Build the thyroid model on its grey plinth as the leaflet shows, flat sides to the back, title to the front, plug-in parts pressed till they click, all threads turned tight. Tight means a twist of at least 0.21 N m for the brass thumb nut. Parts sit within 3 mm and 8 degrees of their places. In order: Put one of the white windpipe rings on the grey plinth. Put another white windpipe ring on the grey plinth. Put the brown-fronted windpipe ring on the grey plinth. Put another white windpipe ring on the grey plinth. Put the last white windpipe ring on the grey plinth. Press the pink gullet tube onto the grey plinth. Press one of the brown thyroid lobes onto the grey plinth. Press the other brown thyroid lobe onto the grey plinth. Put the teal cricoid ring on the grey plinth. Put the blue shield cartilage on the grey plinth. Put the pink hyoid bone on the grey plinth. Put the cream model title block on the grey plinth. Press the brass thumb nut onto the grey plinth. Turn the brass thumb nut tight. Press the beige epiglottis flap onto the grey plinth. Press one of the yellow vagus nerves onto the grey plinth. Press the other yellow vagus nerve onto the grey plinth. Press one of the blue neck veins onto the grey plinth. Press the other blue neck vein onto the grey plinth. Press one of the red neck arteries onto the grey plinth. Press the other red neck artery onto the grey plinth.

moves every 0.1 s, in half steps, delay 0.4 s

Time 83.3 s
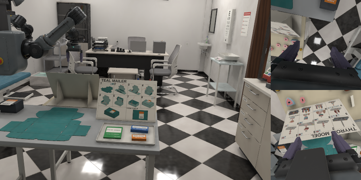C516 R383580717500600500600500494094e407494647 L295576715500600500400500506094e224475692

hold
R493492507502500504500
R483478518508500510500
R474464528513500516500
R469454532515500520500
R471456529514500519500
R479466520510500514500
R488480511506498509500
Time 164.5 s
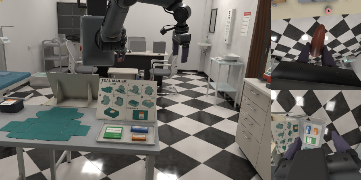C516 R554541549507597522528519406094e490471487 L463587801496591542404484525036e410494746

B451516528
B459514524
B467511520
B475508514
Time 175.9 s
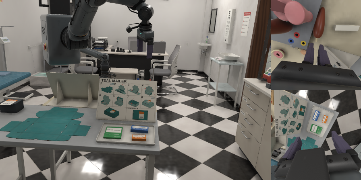C516 R514541570503597523546519413094e460471498 L438650750500600500509500400016e372551748

L502540499
L502528499500500500500
L500516500
hold
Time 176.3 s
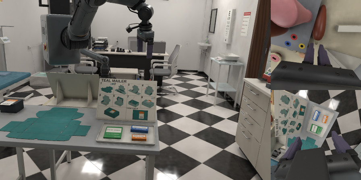C516 R514541570503597523546519413094e460471498 L438657749500600500509500400016e373554747

hold
L500498500500500500484
hold
hold
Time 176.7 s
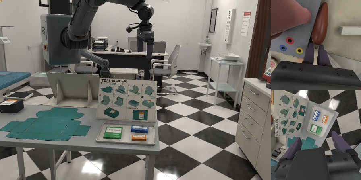C516 R514541570503597523546519413094e460471498 L438663749500600500509500400016e375557745

hold
hold
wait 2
L500496500
L500490500
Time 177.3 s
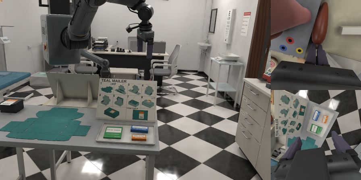C516 R514541570503597523546519413094e460471498 L438662749500600500509500400008e375557745

hold
L501496502
hold
hold
L500478500500502500500
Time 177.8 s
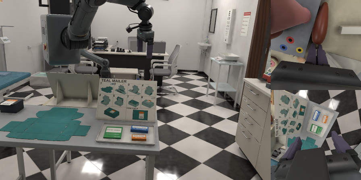C516 R514541570503597523546519413094e460471498 L438661749500600500508500400008e375557745

L504452498500506500500
L520432495500516500500
L540428485500526500500
L573460471500534500500
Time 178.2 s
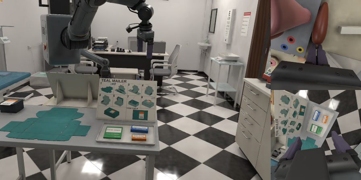C516 R514541570503597523546519413094e460471498 L438661749499600500508500400008e375557746

L599500461500538500500
L606524457500540500500
L601532460500536500500
L583538469500528500500
